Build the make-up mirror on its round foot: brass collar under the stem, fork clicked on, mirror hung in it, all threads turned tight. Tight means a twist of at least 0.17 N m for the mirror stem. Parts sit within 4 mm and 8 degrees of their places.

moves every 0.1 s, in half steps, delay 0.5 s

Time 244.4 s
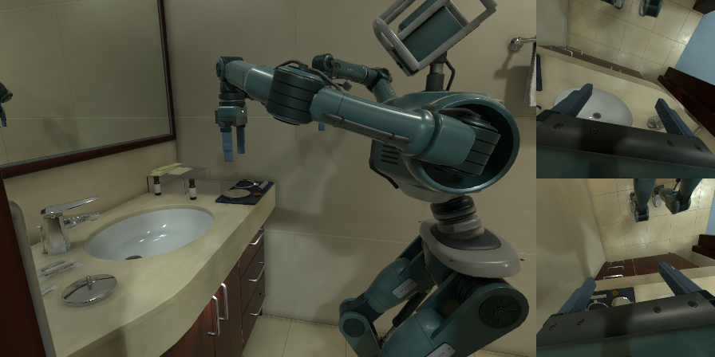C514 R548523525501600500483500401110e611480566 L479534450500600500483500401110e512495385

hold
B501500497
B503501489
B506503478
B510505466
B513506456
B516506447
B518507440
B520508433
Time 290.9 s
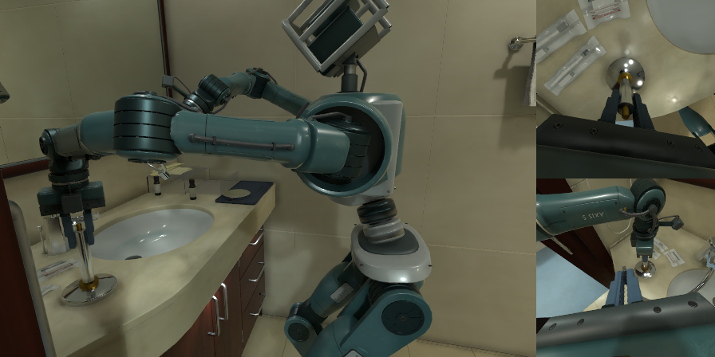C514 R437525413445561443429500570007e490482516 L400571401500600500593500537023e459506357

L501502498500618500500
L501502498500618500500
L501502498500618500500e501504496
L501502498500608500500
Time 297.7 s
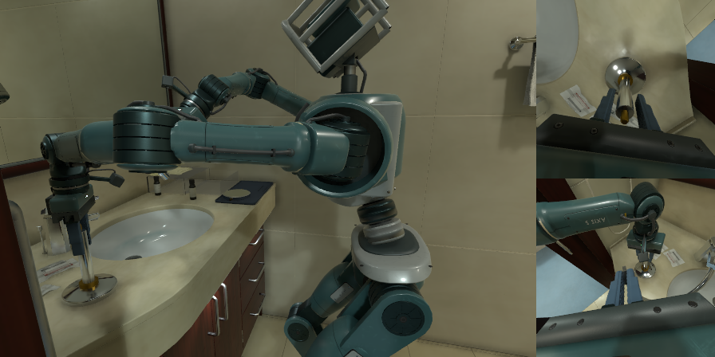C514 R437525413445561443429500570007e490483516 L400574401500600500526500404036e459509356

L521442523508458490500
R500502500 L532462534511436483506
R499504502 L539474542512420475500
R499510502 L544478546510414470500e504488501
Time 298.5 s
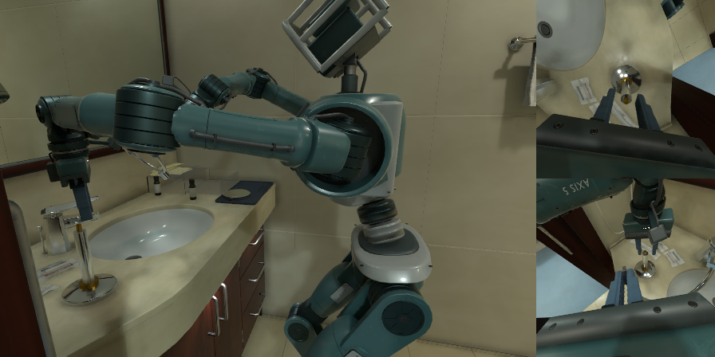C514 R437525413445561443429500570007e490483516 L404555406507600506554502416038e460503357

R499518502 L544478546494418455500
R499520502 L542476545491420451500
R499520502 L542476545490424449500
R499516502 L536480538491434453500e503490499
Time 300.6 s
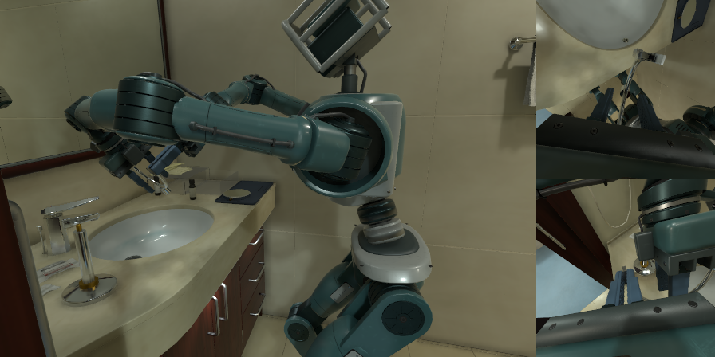C514 R437535414445561443429500570007e488488516 L433548434546579540555439557042e460500358

L500502500500500500460
L498500499500500500460
L498498499500500500463
hold
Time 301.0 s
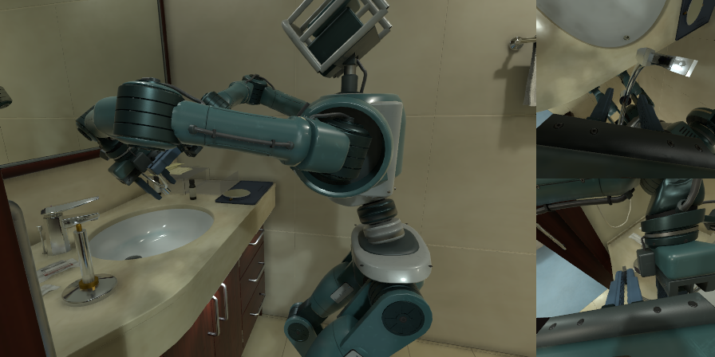C514 R437535414445561443428500570007e488488516 L436552436547579539555439557042e460502359

L500500500
hold
R500500500500500500510
R500500500500500500509
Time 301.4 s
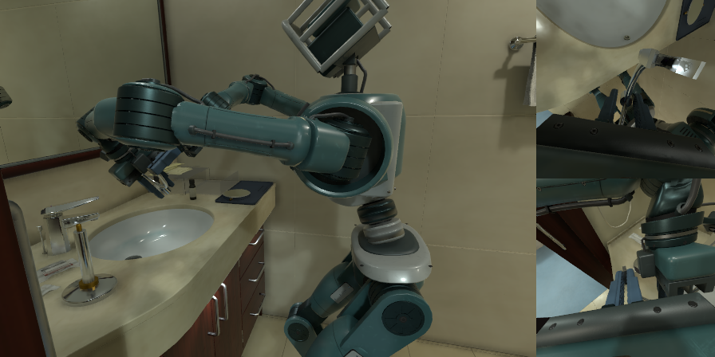C514 R437535414445561443428500570007e488488516 L436552436547579539555439557024e460502359

hold
hold
R504494506 L498502499
R515484517 L496504494
R523484539504498500500e523476535 L482506480501510509500
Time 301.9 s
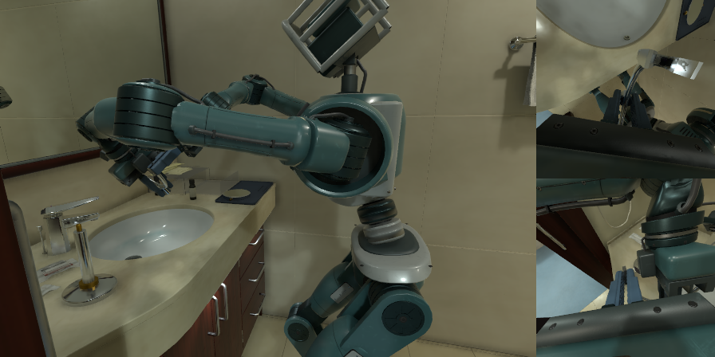C514 R437535414445561443428500570010e488488516 L436552436547579539555439557018e460502359

R530496566510496496500e532476554 L464506460500524522500
R526516592516494493506e537490569 L448504441500538537500
R519538609521492491500e539504576 L434498424498552549500
R518550617525490491500 L425494412494564552500
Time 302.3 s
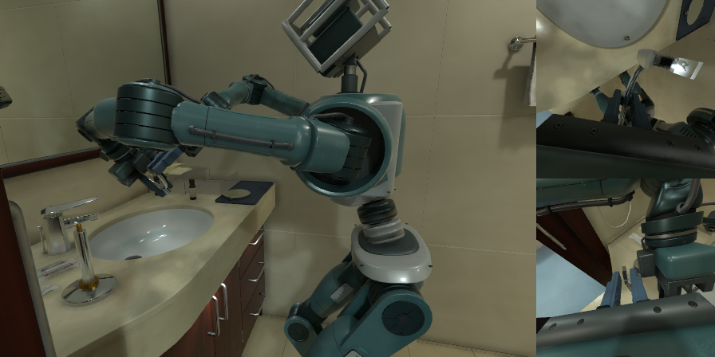C514 R437535414445561443428500570016e488487517 L436552436547579539555439557018e460502359

R517554619526490489500 L425494412491570550500
R516556621524490488500 L425492412486570546500
R516554621524488488500e545526565 L427492415483568543500e507482492
R515548607522490489500e542520551 L438494428482560534500
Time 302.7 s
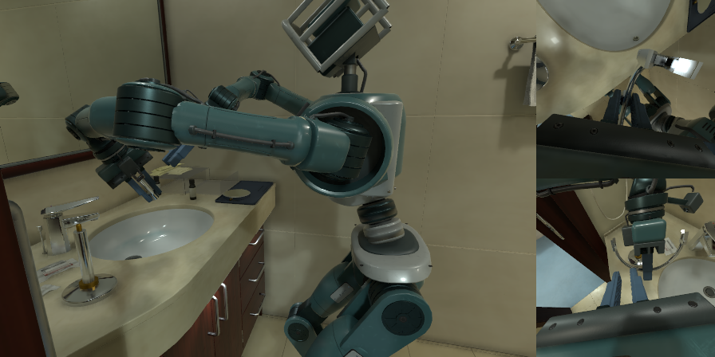C514 R443534428448566446427497568021e495484528 L429554428540586532572449546018e460502358

R509534579516492491500 L457498451487542523500
R507522548510494496500 L476502473490522513500
R503508520505498498500 L491502490496508505500
R500502504 L498500499
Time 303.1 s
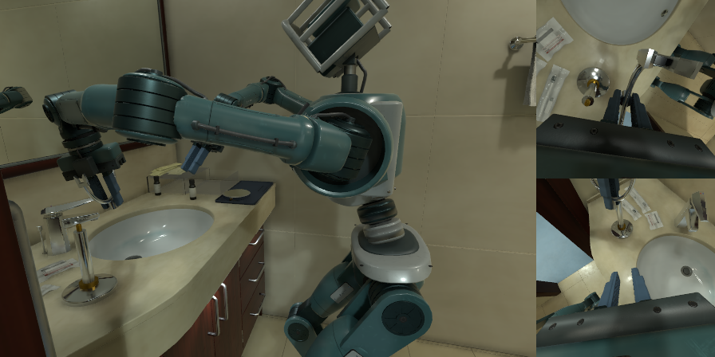C514 R447545454457578456421491561022e504488544 L412553409517598513598483503018e462499355

hold
hold
hold
hold
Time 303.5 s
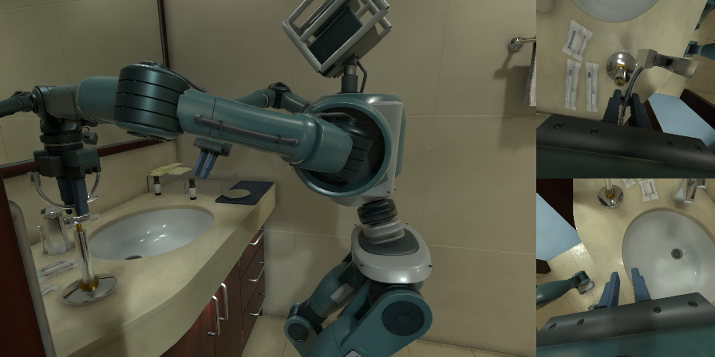C514 R449553471464586463417489555022e511493553 L402552397501600500596499472018e463497354

L501500503
hold
hold
hold
R504510523505498498500 L497508507
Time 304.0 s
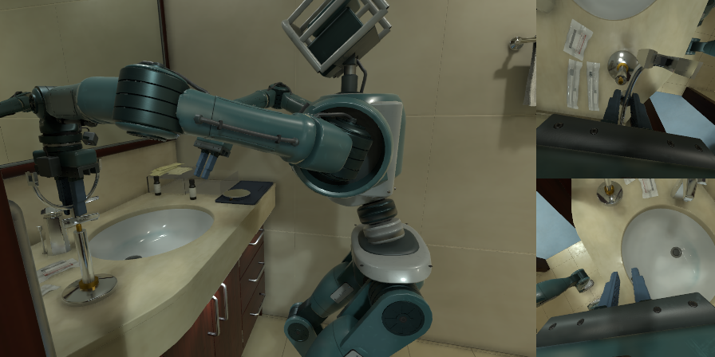C514 R449553472465586463417489555022e511493553 L402552397500600500596500471018e463497354

R508522551509494495500 L492516514502500501500
R510536584514492493500 L490518520
R513546607520490489500e540520535 L489518517
R518548617520488487500e541520532 L493518508
R517548619520486487500e540522529 L499520497
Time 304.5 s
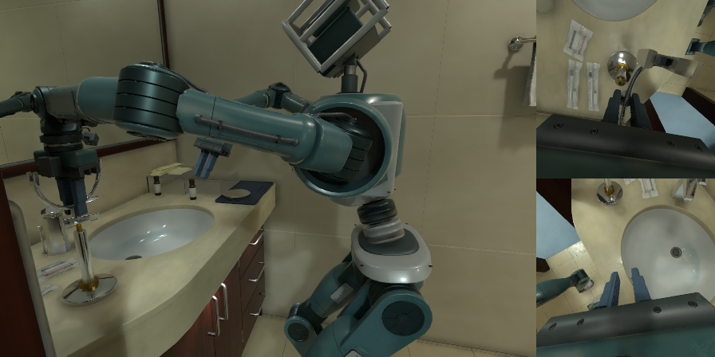C514 R449553472465586463417489555022e511493553 L402552398500600500596500471018e463497354

R517550619520486487500e535524525 L500522496
R517548619520488487500e532522522 L498520499
R517550619521488485500e527520517 L500512500
R518550617521486485500e521518513 L502504501
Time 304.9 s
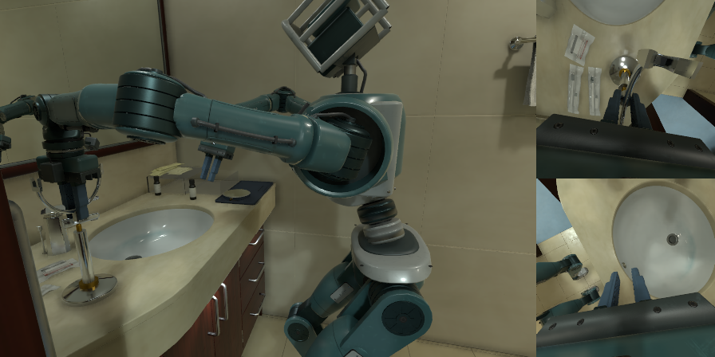C514 R452560489471591471413489549022e517497559 L400556401500600501596500471018e461499357

R518546617519486484500e514512508
R517544613519488486500
R514536590515490489500
R510526562510492491500 L500498500
